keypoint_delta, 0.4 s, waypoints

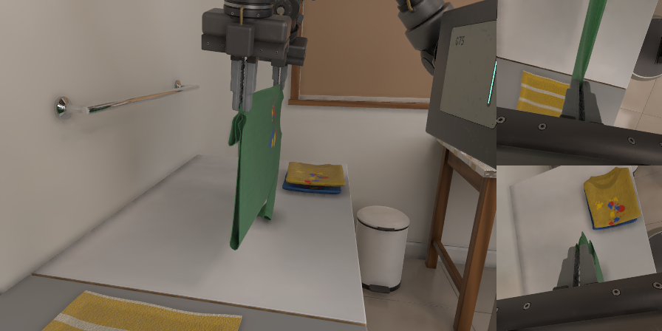R 77 63 929, 1 85 53, 97 12 -20, 4. L -8 63 540, -6 96 26, 97 12 -21, 4. Camera 384, 0 29 96, 100 -1 0

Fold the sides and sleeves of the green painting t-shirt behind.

R529522494509501499500499501 L528521493502499502510501500
